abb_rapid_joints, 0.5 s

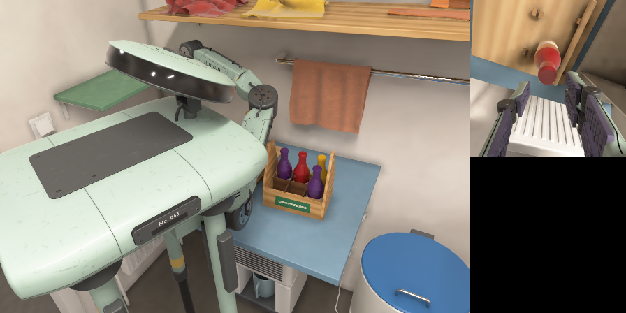R joints -23 115 -80 73 115 -99 -29, 455 527 222, -9 10 -99, -76 -65 0, 46. Torso joints 619. Base. Camera -157 -571 817, 49 67 -56, 78 -63 -6
MoveAbsJ [-23.3,114.6,-79.8,72.5,115.1,-99.4,-28.9], vmax, fine, tool0;
g_MoveTo 45.8;
Set_torso [618.6];
Set_base [0.0,0.0,0.0];

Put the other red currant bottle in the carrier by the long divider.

MoveAbsJ [-21.6,112.0,-81.6,77.0,114.2,-95.5,-27.8], vmax, fine, tool0;
Set_base [0.1,0.0,0.0];
